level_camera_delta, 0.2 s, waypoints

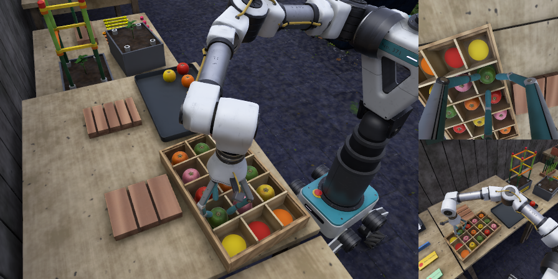R 27 659 414, -9 100 2, -95 -9 31, 43, tips 0 -28 200, 24 14 199, -24 14 199. Base. Camera 736, 0 71 70, 100 -1 0

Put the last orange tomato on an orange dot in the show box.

R492484550500505499510t500495500i505503500m496503500
